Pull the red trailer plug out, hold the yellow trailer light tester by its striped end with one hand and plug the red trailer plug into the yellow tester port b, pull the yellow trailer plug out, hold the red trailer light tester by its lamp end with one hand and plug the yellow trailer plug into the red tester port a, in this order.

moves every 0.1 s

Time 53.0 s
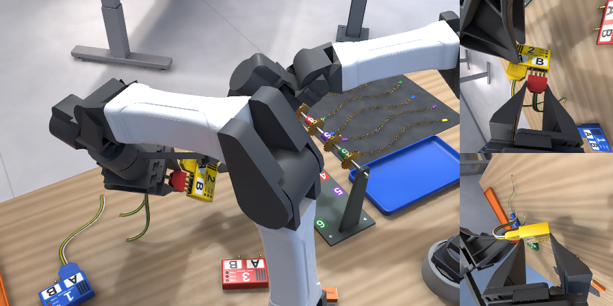C544 R487661407442575468567566533049 L475658396523587543495545411034

hold
hold
R496467504502500509500 L499497501
R495466504 L500497502
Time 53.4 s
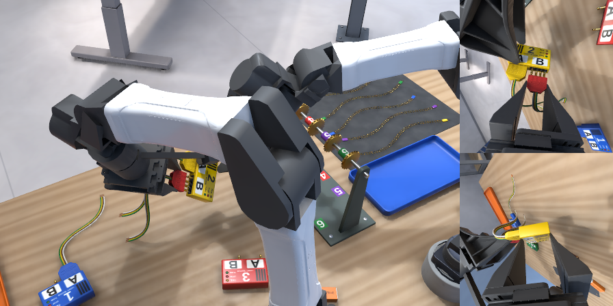C544 R487661407442575468567566533049 L475658396523587543495545411034

R495465504502499510500 L500497502500499503500
hold
R495465504
hold
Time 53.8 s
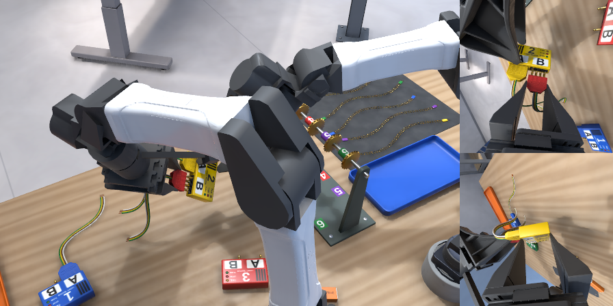C544 R487661407442575468567566534049 L475658396523587543495545411034

R495465504
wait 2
L500497501
R495465504501501509500
R495466504500502509500
R495466504499503509500
R494466504
R494465504 L500497502
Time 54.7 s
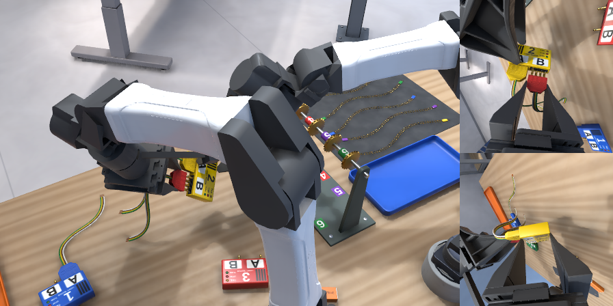C544 R487661407442575468567566533049 L475658396523587543495545411034

hold
hold
hold
hold
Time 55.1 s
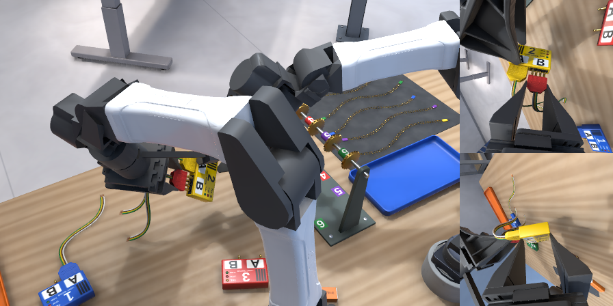C544 R487661407442575468567566533049 L476658397524587543495545411034

hold
hold
hold
hold
R493464504500502510500
hold
R492463504
hold
hold
hold
hold
R492462504500502511500
R491461504
hold
hold
hold
hold
hold
R491461503500501512500
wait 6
R483442501499500519500 L505500499498500501500
R475423498499500527500 L511503497497501499500
R469404496498499534500 L517505494495501497500
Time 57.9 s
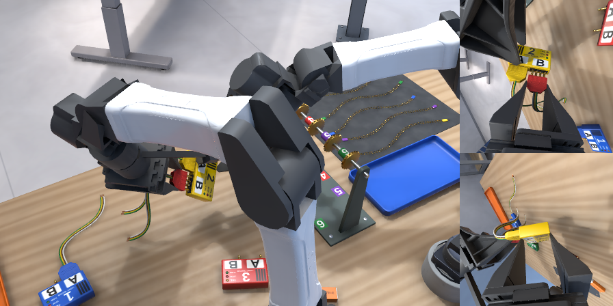C544 R487661407441574467567567532049 L476658397524587543496545411034

R463387494498498541500 L523507492493502495500
R460372492497496547500 L527509492492503493500
R457360489497495551500 L532511491491503491500
R456350488497494555500 L535512491491503490500
